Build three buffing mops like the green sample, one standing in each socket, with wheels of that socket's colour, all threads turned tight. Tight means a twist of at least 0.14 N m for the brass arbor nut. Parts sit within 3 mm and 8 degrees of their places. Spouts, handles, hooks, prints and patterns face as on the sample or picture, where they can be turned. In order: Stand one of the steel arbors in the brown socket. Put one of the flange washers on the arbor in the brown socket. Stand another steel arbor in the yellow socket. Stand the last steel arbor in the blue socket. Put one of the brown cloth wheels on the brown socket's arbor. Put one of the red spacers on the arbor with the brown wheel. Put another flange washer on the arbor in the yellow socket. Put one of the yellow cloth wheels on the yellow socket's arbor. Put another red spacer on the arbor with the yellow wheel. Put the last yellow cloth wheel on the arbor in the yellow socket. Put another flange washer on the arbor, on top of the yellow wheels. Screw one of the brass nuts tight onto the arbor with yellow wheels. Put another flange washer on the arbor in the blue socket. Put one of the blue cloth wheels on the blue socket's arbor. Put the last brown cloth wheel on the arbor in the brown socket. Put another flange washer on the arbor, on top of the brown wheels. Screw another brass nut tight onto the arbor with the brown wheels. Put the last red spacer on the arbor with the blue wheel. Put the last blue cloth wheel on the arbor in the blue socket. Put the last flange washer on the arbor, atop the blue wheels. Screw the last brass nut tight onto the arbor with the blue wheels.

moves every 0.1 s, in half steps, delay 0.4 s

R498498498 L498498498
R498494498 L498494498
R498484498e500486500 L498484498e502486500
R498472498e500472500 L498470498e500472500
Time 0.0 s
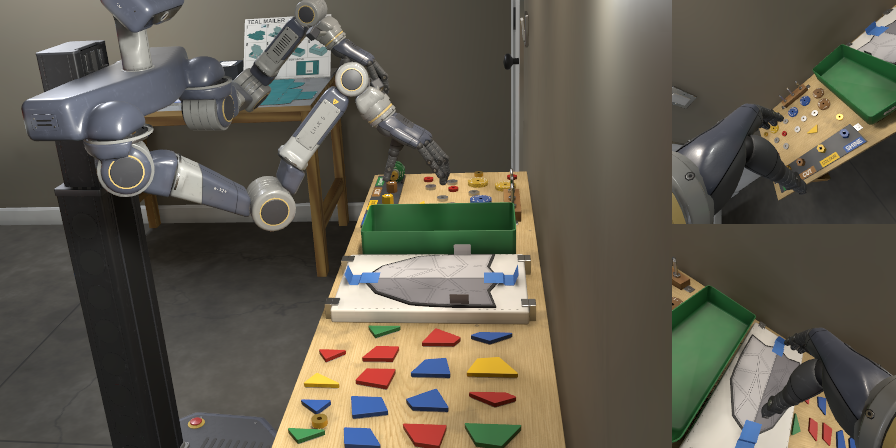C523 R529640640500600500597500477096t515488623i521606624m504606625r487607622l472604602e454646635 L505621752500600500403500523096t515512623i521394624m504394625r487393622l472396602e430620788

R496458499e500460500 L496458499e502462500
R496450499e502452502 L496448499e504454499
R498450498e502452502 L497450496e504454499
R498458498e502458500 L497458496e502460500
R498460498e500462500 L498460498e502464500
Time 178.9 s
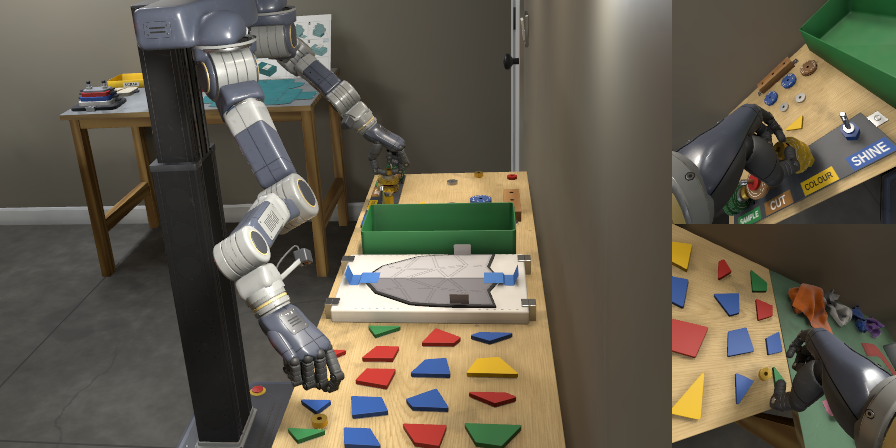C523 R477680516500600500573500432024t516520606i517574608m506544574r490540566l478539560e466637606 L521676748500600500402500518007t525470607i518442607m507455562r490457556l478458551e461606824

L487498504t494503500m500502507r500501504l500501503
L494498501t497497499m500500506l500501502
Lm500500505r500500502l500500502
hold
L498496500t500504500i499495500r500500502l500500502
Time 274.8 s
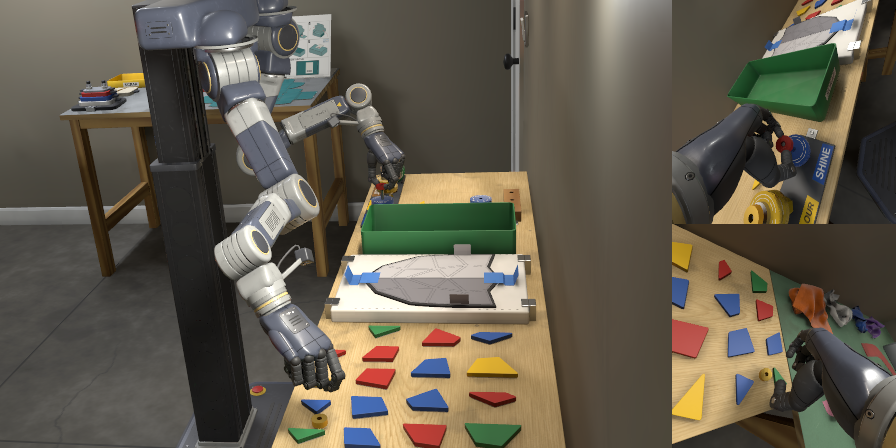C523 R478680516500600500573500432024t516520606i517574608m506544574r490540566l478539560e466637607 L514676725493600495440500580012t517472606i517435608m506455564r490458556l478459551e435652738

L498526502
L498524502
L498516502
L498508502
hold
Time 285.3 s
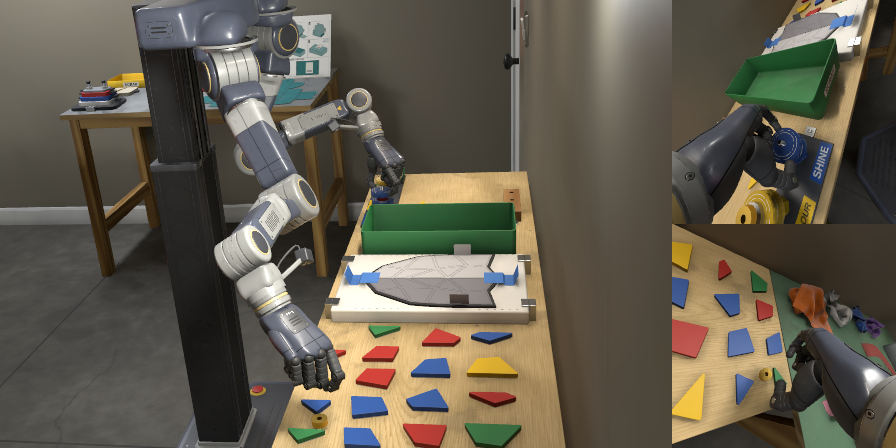C523 R478680516500600500573500432024t516520606i517574608m506544574r490540566l478539560e466637607 L514679725493600495440500580034t516486610i516421611m506455563r490457556l478459551e434651736

Lt500499500i500501500
Lt500502502i500499502
Lt499502504i500497505
Lt499503506i500498506
Lt500502505i500498505m500500501r500500501
Lt501502502i500498502m500501505r500501502l500501504
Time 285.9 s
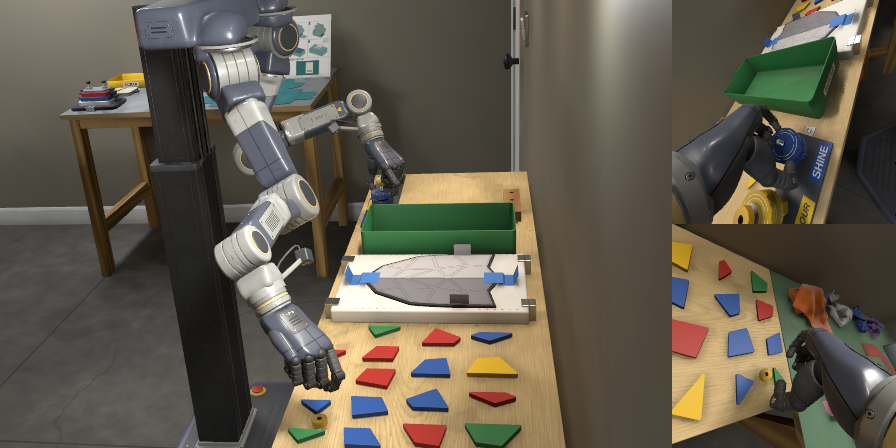C523 R478680516500600500573500432024t516520606i517574608m506544574r490540566l478539560e466637607 L514680725493600495440500580034t516486610i516420611m506455563r490457556l478459551e434651735

Lt501502501m500502507r500502506l500501503
L498498500t500501500m500502508r500501504l501502506
L498494500t499501500m500500506r500501506l501501504
L498486502m500499504l500500503
L498474502r500501504l500500502
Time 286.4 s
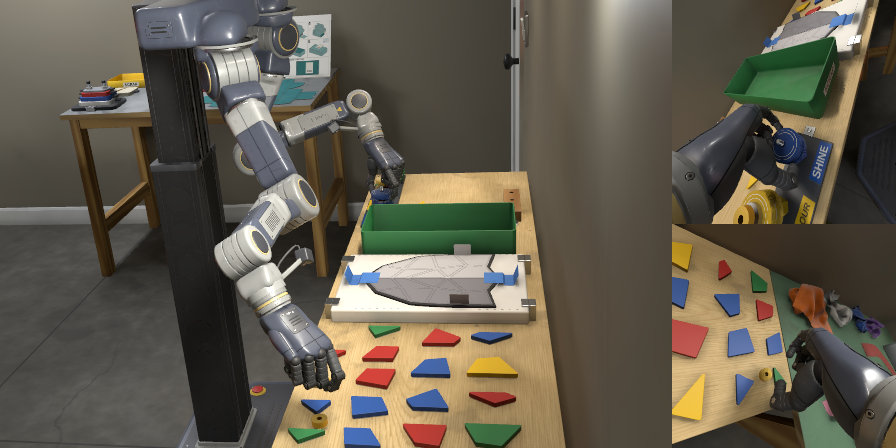C523 R478680516500600500573500432024t516520606i517574608m506544574r490540566l478539560e466637607 L514680725493600495440500580040t516490617i515416618m506456566r490458557l478459553e434651735

L505460503m500500502r500500502
L515446503r500500502
L536462506498496500500l501500501
L562502507498492500500
L579532508500490500500
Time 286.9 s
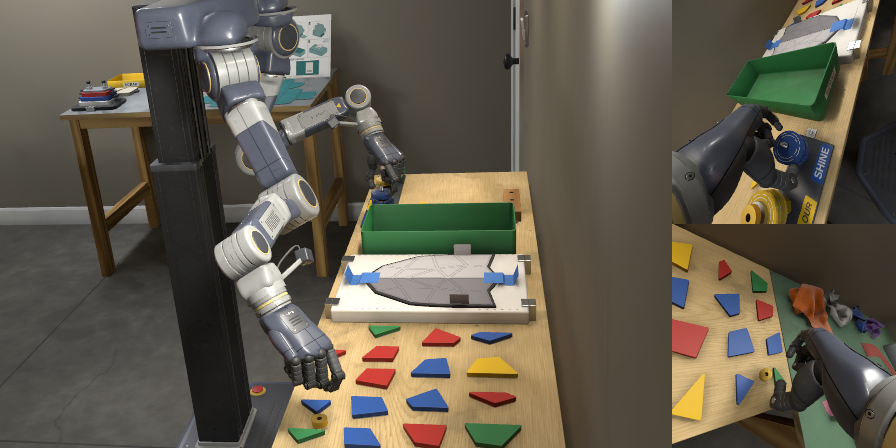C523 R478680516500600500573500432024t516520606i517574608m506544574r490540566l478539560e466637607 L514675725493600495440500580041t515491617i515415618m506456573r490460565l478460558e434652737

L583544508500490500500
L583546508500490498500
L581546508498490498500
L577546509498490498500
L570548508500490498500e546488541
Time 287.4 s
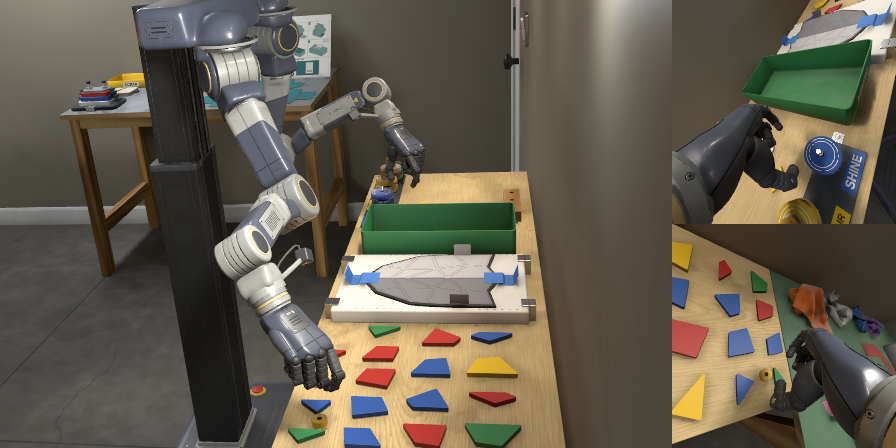C523 R478680516500600500573500432024t516520606i517574608m506544574r490540566l478539560e466637607 L529674726493600495435499576041t515491617i515415618m506456575r490460566l479461560e448656753

L554548507500492498500e534490529
L531544505500494498500
L513532502
hold
L498502502
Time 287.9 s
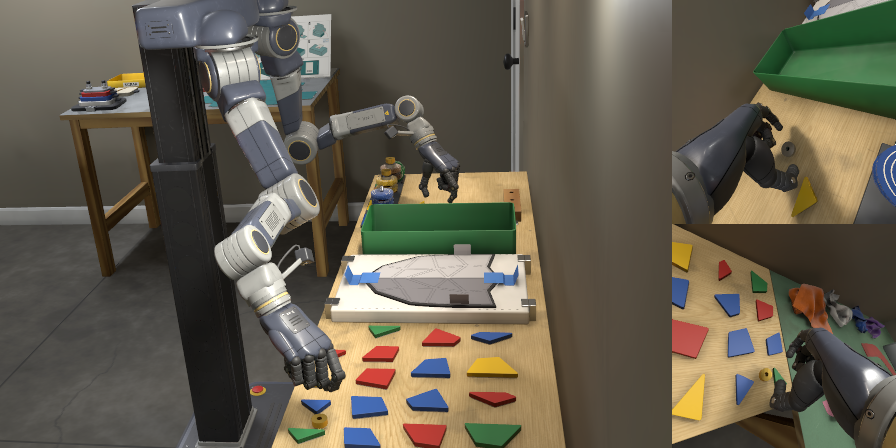C523 R478680516500600500573500432024t516520606i517574608m506544574r490540566l478539560e466637606 L551687728493600494429499570041t515491617i515415618m506456575r490460566l479461560e464654767

hold
hold
hold
L500502502t500498497i500504494
L500506502t501488490i501511490
L498512502i501511491
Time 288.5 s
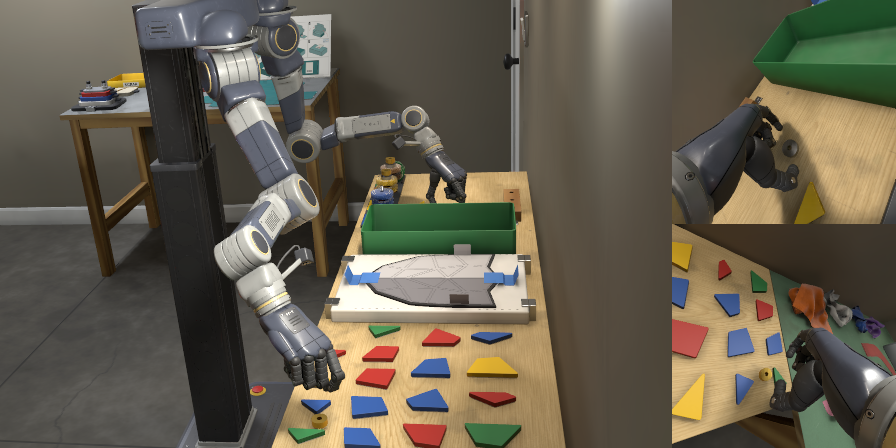C523 R478680516500600500573500432024t516520606i517574608m506544574r490540566l478539560e466637606 L554692728494600494427500569041t515491617i515415618m506456575r490460566l479461560e466653768

L498516500t500499500i500501500
L498520500t500494497i501507496m500500497r500500498l500500498
L498522502t500499498i500504498m500500499r500500499l500501500
L498518502t501490494i502511495m500500498r500500498l500500499
L498510502t501500499i500498501m500500502r500500501l500500501
hold
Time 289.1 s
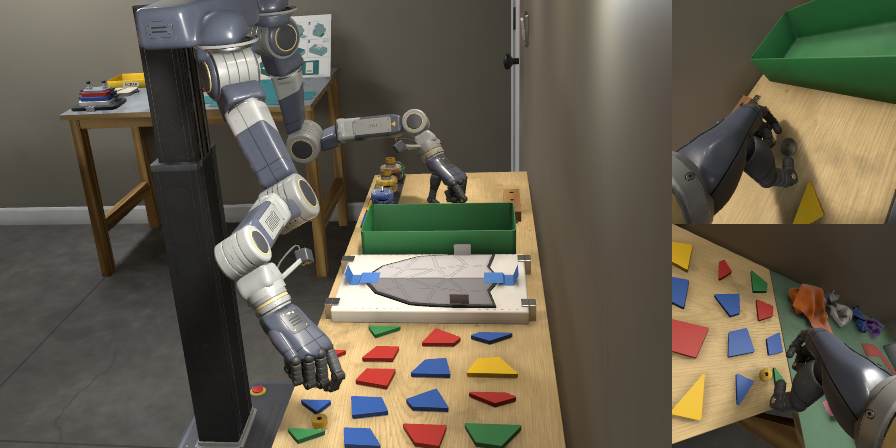C523 R478680516500600500573500432024t516520606i517574608m506544574r490540566l478539560e466637606 L554695728494600494427500569026t516481609i516426609m506456575r490460566l479461560e466654768

hold
hold
hold
Lt500495500i500505500
hold
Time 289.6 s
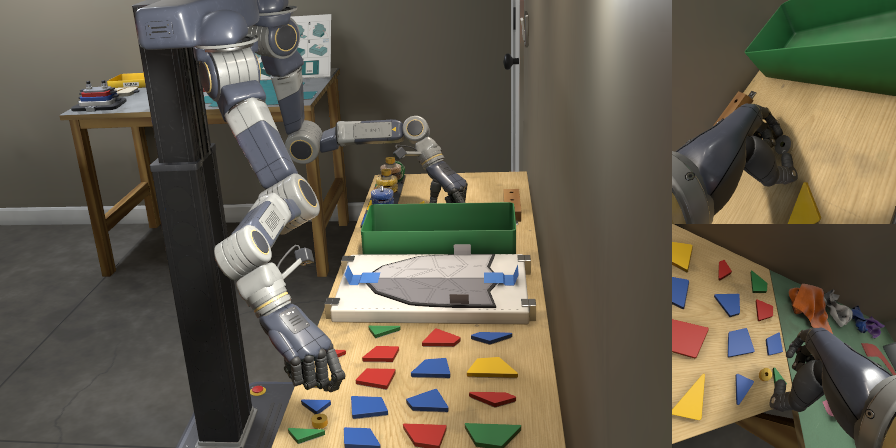C523 R478680516500600500573500432024t516520606i517574608m506544574r490540566l478539560e466637606 L554699728494600494428500569020t517477606i517429607m506457574r490460566l478461559e465654767

Li500505500
Li501505500
Lt501498500i501505500
Lt500501499i500502499m500500499
Lt500498498i500502498m500500497r500500497l501500498
Li500502498
